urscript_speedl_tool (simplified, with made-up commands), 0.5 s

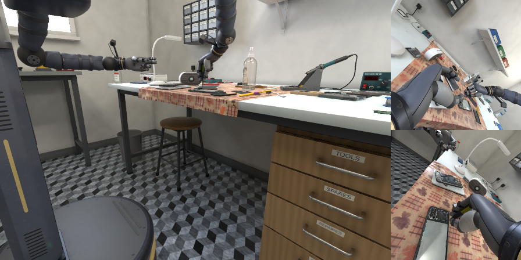R 37 40 971, -11 99 12, -53 -16 83, 4, tips 15 37 124, 24 55 126, 6 56 125, -10 43 56, -22 42 51. L -229 -49 1072, 85 0 -53, -53 0 -85, 35, tips 15 -22 124, 24 -72 125, 6 -72 125, -10 -40 66, -22 -39 59. Base. Camera 856, 0 29 96, 100 0 0

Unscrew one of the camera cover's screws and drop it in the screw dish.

right: speedl(in_tool([0.000, 0.000, 0.000, 0.00, 0.00, 0.00]), a=5)
right: rq_move(192)
right: set_thumb([0.000, -0.022, 0.001])
right: set_index([0.001, 0.022, 0.000])
right: set_middle([0.000, 0.023, 0.003])
right: set_ring([0.000, -0.004, 0.011])
right: set_little([-0.001, 0.002, 0.004])
left: speedl(in_tool([0.000, 0.000, 0.000, 0.00, 0.00, 0.00]), a=5)
left: rq_move(163)
left: set_thumb([0.000, 0.000, 0.000])
left: set_index([0.000, 0.000, 0.000])
left: set_middle([0.000, 0.000, 0.000])
left: set_ring([0.000, 0.000, 0.000])
left: set_little([0.000, 0.000, 0.000])
set_base([0.000, 0.000, 0.000])
